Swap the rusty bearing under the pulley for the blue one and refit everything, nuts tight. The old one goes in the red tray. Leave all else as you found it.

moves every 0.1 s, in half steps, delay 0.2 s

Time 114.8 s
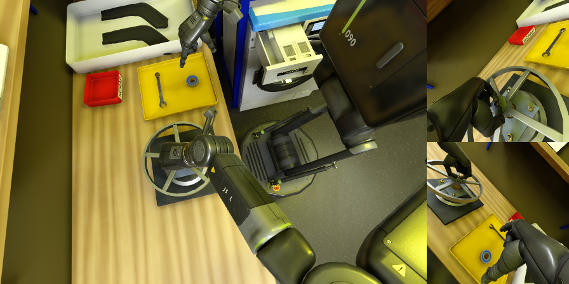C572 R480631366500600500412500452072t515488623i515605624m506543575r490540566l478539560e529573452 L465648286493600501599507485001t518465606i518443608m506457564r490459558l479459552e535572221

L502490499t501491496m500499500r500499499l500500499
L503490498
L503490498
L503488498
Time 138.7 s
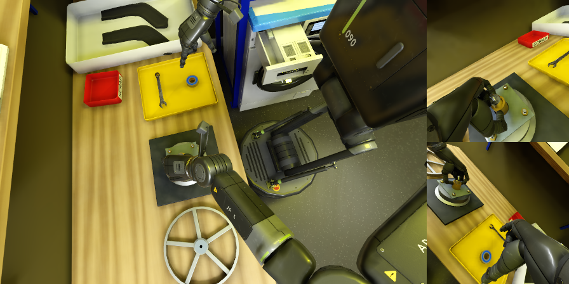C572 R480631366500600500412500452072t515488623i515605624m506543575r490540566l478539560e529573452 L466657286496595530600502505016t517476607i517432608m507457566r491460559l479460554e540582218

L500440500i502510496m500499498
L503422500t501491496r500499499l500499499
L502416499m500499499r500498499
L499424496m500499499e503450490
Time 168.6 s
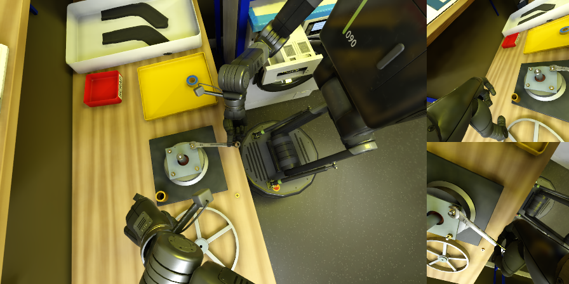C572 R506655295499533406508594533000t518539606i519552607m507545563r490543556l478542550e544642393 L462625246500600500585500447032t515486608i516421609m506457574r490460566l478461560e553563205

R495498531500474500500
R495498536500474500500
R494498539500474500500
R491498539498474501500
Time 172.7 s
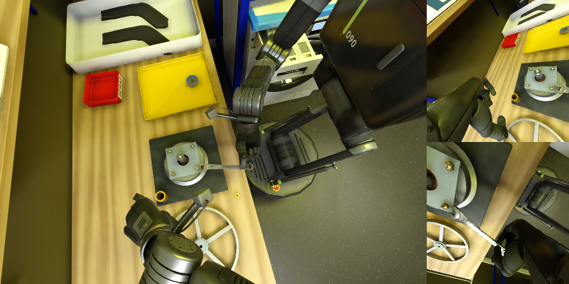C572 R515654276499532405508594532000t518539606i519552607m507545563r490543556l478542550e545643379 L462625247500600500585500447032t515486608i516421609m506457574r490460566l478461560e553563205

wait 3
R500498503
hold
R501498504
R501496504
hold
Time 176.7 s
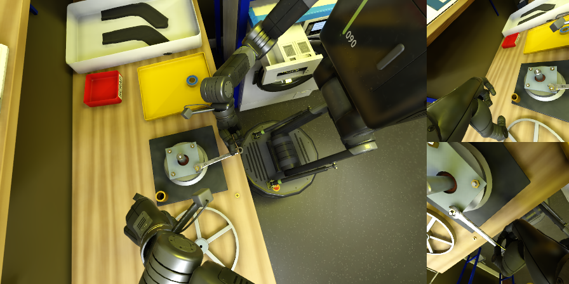C572 R509655288535531412496595532000t518539606i519552607m507545563r490543556l478542550e532637388 L462625247500600500585500447032t515486608i516421609m506457574r490460566l478461560e553563205

R488498521498480501500
R492498516498486501500
R496498511500492500500
R499498506
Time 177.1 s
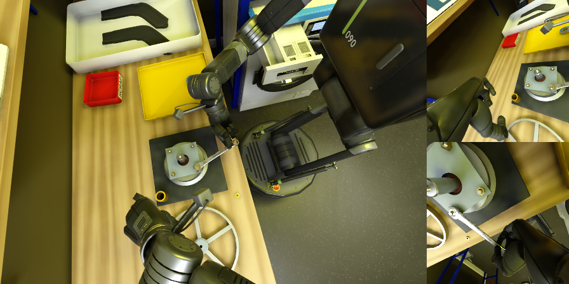C572 R506655294551531420490595530000t518539606i519552607m507545563r490543556l478542550e527634389 L462625247500600500585500447032t515486608i516421609m506457574r490460566l478461560e553563205

R501498502501498502500
hold
hold
R505498504500502500500
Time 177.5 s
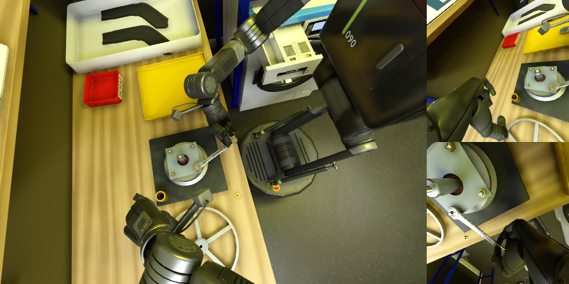C572 R506655295554531422489595530000t518539606i519552607m507545563r490543556l478542550e525633390 L462625247500600500585500447032t515486608i516421609m506457574r490460566l478461560e553563205

R509496506499504498500
R515494514
R520488520498502501500
R516476518500502500500
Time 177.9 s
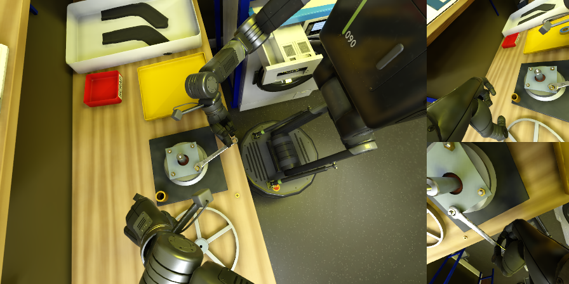C572 R506655296554532422489595531000t518539606i519552607m507545563r490543556l478542550e526633390 L462625246500600500585500447032t515486608i516421609m506457574r490460566l478461560e553563205

R508468507500504500500
R498472494500508500500
R494482482502514499500
R487488470504520495500
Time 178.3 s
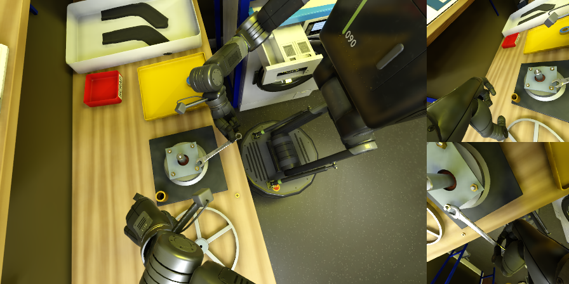C572 R509652298552531421490595531000t518539606i519552607m507545563r490543556l478542550e527633393 L462624247500600500585500447032t515486608i516421609m506457574r490460566l478461560e553563205

R482490459502528493500
R476490451502534493500e491498462
R475488446505538494500e481488467
R473486443505538494500e479486461
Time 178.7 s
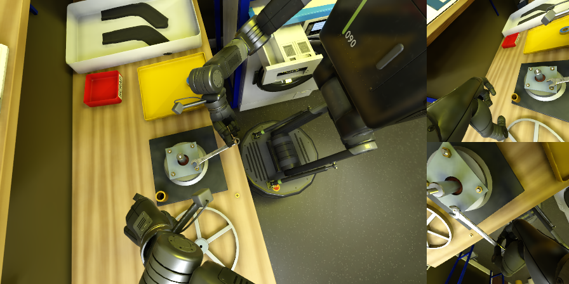C572 R506648292542532415497594533000t518539606i519552607m507545563r490543556l478542550e526634388 L462625247500600500585500447032t515486608i516421609m506457574r490460566l478461560e553563205

R473488443505538494500
R476488448505536494500
R479488455504532495500
R485496466502526496500
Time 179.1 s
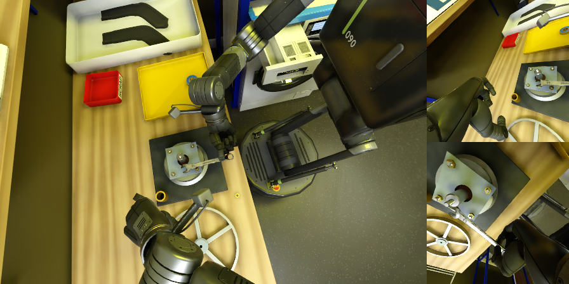C572 R499647280521533408510593536000t518539606i519552607m507545563r490543556l478542550e523632380 L462625247500600500585500447032t515486608i516421609m506457574r490460566l478461560e553563205

R488504477502518496500
R493514488502510499500
R496520495500504500500
R500518503
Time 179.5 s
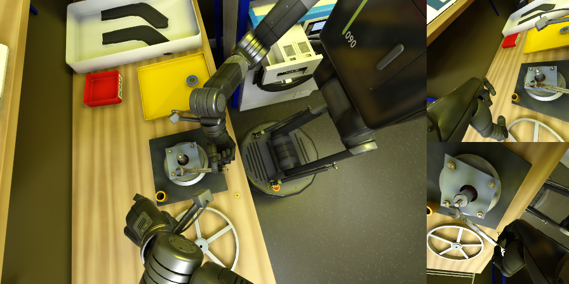C572 R495646272505535406520591535000t518539606i519552607m507545563r490543556l478542550e524631372 L462625246500600500585500447032t515486608i516421609m506457574r490460566l478461560e553563205

R500508503
hold
hold
hold
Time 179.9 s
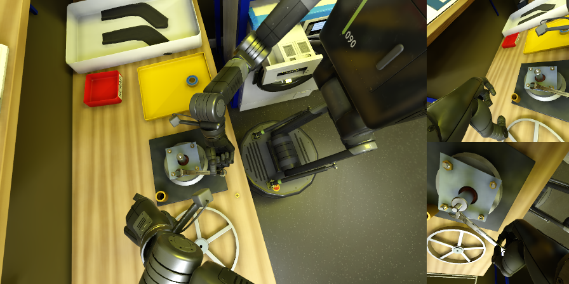C572 R494650271503535406521591535000t518539606i519552607m507545563r490543556l478542550e525632371 L462625247500600500585500447032t515486608i516421609m506457574r490460566l478461560e553563205

R502500503
R501502504498502501500
R499504506497502502500
R495504504495502504500
R495502504
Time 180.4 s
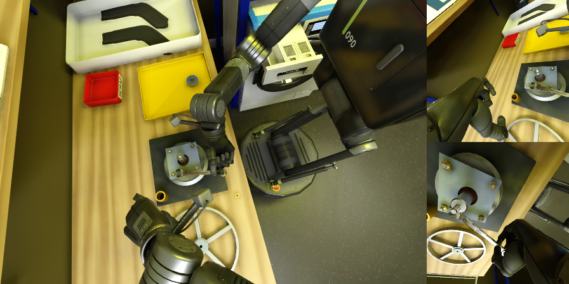C572 R494651271502535406521592534000t518539606i519552607m507545563r490543556l478542550e525632372 L462625246500600500585500447032t515486608i516421609m506457574r490460566l478461560e553563205

R496500501
R496498501
R494498499
R491498502
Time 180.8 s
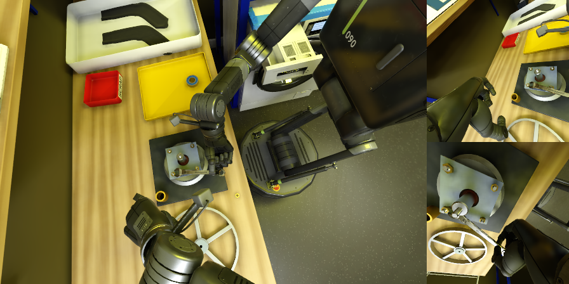C572 R493651271501533406520592533000t518539606i519552607m507545563r490543556l478542550e526633373 L462625247500600500585500447032t515486608i516421609m506457574r490460566l478461560e553563205

R487498502
R500498503
R501498504
R501500504
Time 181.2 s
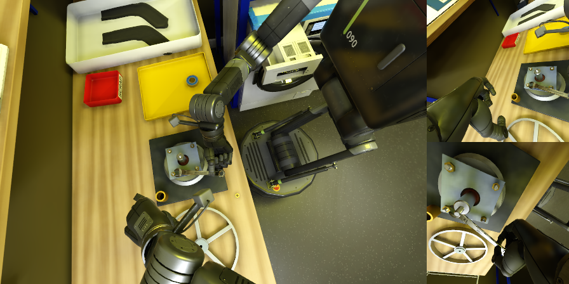C572 R493651271502533406520592533000t518539606i519552607m507545563r490543556l478542550e526633372 L463624247500600500585500447032t515486608i516421609m506457574r490460566l478461560e553563205

hold
hold
hold
R508496504
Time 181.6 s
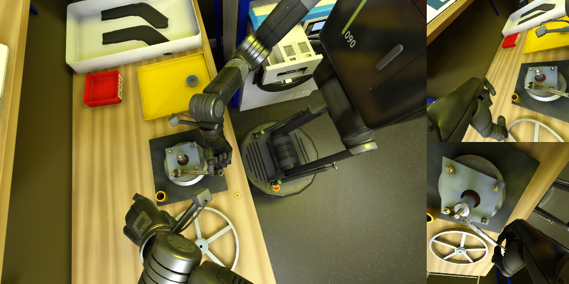C572 R492651271501533406520592533000t518539606i519552607m507545563r490543556l478542550e526633372 L462625247500600500585500447032t515486608i516421609m506457574r490460566l478461560e553563205

R509498506
hold
hold
hold
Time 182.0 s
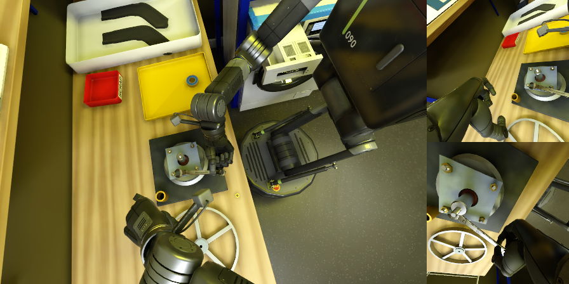C572 R494651272501533406520592533000t518539606i519552607m507545563r490543556l478542550e526633373 L462625246500600500585500447032t515486608i516421609m506457574r490460566l478461560e553563205

R504496502
R505494504
R505494504499502498500
R501496502
hold
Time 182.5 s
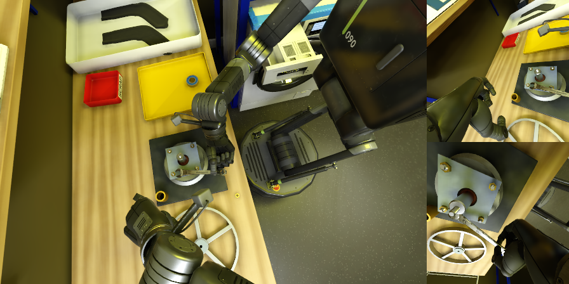C572 R494651272501533406520592533000t518539606i519552607m507545563r490543556l478542550e527633373 L462625247500600500585500447032t515486608i516421609m506457574r490460566l478461560e553563205

R500498503
R498498504
hold
R498496501
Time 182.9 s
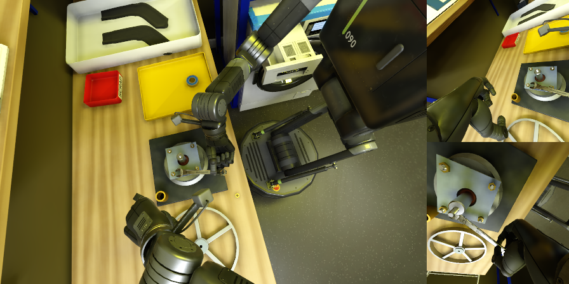C572 R494651272501533405521592532000t518539606i519552607m507545563r490543556l478542550e527634373 L462625247500600500585500447032t515486608i516421609m506457574r490460566l478461560e553563205

R500496500
R499496498
hold
R498498501
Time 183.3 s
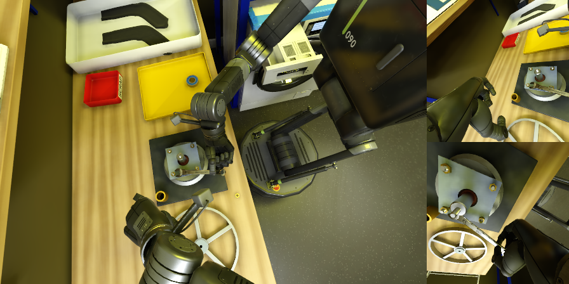C572 R494651272501533405521592532000t518539606i519552607m507545563r490543556l478542550e527633373 L462625247500600500585500447032t515486608i516421609m506457574r490460566l478461560e553563205

R498498504
R497498502
R494498502
R493498500
